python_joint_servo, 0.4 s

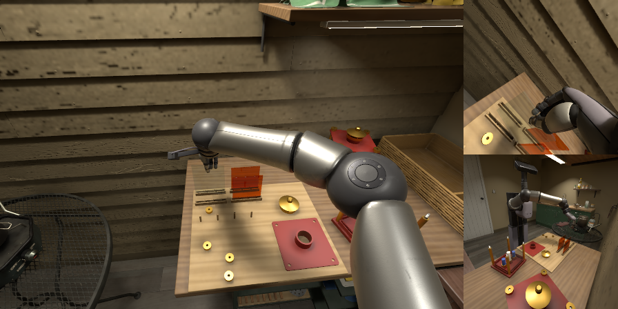R joints 116 10 65 73 -92 -59 62, 614 58 178, 0 0 -100, 100 8 0, 1, tips 13 32 105, 17 46 106, 3 45 105, -11 42 103. Torso joints 738. Base. Camera 138 -3 594, 79 -2 -61, -2 -100 0
arm.servo_j([2.019, 0.176, 1.133, 1.269, -1.606, -1.024, 1.074])
arm.gripper.move(0.001)
arm.move_thumb(0.013, 0.032, 0.105)
arm.move_index(0.017, 0.046, 0.106)
arm.move_middle(0.003, 0.045, 0.105)
arm.move_ring(-0.011, 0.042, 0.103)
torso.move(0.738)
base.move(0.000, 0.000, 0.000)

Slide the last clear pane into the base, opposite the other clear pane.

arm.servo_j([2.120, 0.149, 1.198, 1.143, -1.465, -1.143, 0.920])
arm.gripper.move(0.000)
arm.move_thumb(0.013, 0.037, 0.103)
arm.move_index(0.017, 0.043, 0.104)
arm.move_middle(0.004, 0.044, 0.105)
arm.move_ring(-0.011, 0.041, 0.102)
